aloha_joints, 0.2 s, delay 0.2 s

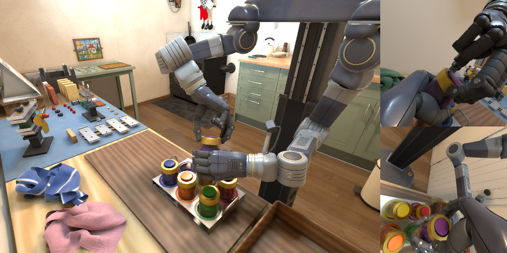R joints 21 77 -77 84 105 -83 -102, 434 27 239, 30 30 -90, -89 44 -15, 50, tips 15 13 124, 23 78 125, 7 78 126, -10 43 56, -22 42 50. L joints 81 -14 -68 99 67 -68 -22, 453 8 177, 5 -92 -39, -95 8 -30, 15, tips 15 -31 121, 21 -65 123, 4 -58 122, -12 -69 120, -28 -63 109. Torso joints 640. Base. Camera 757 375 524, -52 -72 -47, -81 59 0
[1.422, -0.252, -1.188, 1.732, 1.176, -1.179, -0.379, 0.16, 0.015, -0.031, 0.121, 0.021, -0.065, 0.123, 0.004, -0.058, 0.122, -0.012, -0.069, 0.120, -0.028, -0.063, 0.109, 0.375, 1.337, -1.340, 1.474, 1.840, -1.448, -1.784, 0.52, 0.015, 0.013, 0.124, 0.023, 0.078, 0.125, 0.007, 0.078, 0.126, -0.010, 0.043, 0.056, -0.022, 0.042, 0.050, 0.640, 0.000, 0.000, 0.000]

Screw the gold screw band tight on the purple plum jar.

[1.420, -0.256, -1.180, 1.734, 1.178, -1.181, -0.385, 0.00, 0.018, -0.053, 0.114, 0.021, -0.051, 0.120, 0.004, -0.058, 0.123, -0.012, -0.067, 0.120, -0.026, -0.062, 0.109, 0.648, 1.150, -1.383, 1.746, 1.667, -1.035, -1.170, 0.36, 0.019, 0.048, 0.115, 0.021, 0.059, 0.121, 0.006, 0.060, 0.120, -0.010, 0.044, 0.056, -0.021, 0.042, 0.050, 0.640, 0.000, 0.000, 0.000]
